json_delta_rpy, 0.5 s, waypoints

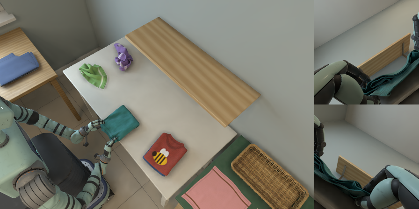R 435 -90 12, 95 31 -10, 10 0 99, 4, tips 13 26 105, 14 42 105, 6 43 108. L 435 46 8, 93 -31 -20, -21 0 -98, 19, tips 13 -19 105, 18 -53 106, 3 -48 106. Base. Camera 300 -642 1276, 34 39 -86, 76 -65 0

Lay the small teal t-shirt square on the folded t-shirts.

{"right": {"position": {"x": 0.1, "y": 0.1, "z": -0.2}, "grip": 0.00, "thumb": {"thumb_x": 1.8, "thumb_y": 22.1, "thumb_z": -7.9}, "index": {"index_x": 1.5, "index_y": -11.8, "index_z": -4.4}, "middle": {"middle_x": -1.3, "middle_y": -9.9, "middle_z": -5.5}}, "left": {"position": {"x": 0.0, "y": -0.2, "z": 2.5}, "grip": 0.00, "thumb": {"thumb_x": 0.1, "thumb_y": -12.6, "thumb_z": -1.0}, "index": {"index_x": 0.1, "index_y": 13.3, "index_z": -1.3}, "middle": {"middle_x": -0.1, "middle_y": 10.4, "middle_z": -0.5}}}
